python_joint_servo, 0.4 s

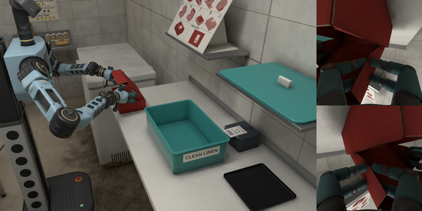R joints 35 62 -64 123 -15 -20 -3, 518 -92 960, 76 60 -23, -57 80 20, 6, tips 19 -11 108, 19 12 109, -19 11 109, -19 -12 108. L joints 7 43 -31 124 -164 28 125, 524 92 962, 81 -54 -25, 51 84 -17, 2, tips 18 9 109, 19 -10 109, -19 -10 109, -19 9 108. Torso joints 696. Base. Camera 232 -1380 1602, 28 83 -48, 94 -33 -1
right.servo_j([0.610, 1.077, -1.125, 2.142, -0.256, -0.344, -0.059])
right.gripper.move(0.006)
right.move_thumb(0.019, -0.011, 0.108)
right.move_index(0.019, 0.012, 0.109)
right.move_middle(-0.019, 0.011, 0.109)
right.move_ring(-0.019, -0.012, 0.108)
left.servo_j([0.117, 0.749, -0.547, 2.164, -2.865, 0.490, 2.188])
left.gripper.move(0.002)
left.move_thumb(0.018, 0.009, 0.109)
left.move_index(0.019, -0.010, 0.109)
left.move_middle(-0.019, -0.010, 0.109)
left.move_ring(-0.019, 0.009, 0.108)
torso.move(0.696)
base.move(0.000, 0.000, 0.000)

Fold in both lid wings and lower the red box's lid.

right.servo_j([0.580, 1.132, -1.105, 2.220, -0.264, -0.375, -0.047])
right.gripper.move(0.041)
right.move_thumb(0.019, -0.033, 0.112)
right.move_index(0.019, 0.029, 0.112)
right.move_middle(-0.019, 0.029, 0.113)
right.move_ring(-0.019, -0.029, 0.112)
left.servo_j([0.120, 0.747, -0.551, 2.158, -2.863, 0.491, 2.182])
left.gripper.move(0.000)
left.move_thumb(0.018, 0.008, 0.109)
left.move_index(0.019, -0.007, 0.106)
left.move_middle(-0.019, -0.007, 0.106)
left.move_ring(-0.019, 0.008, 0.109)
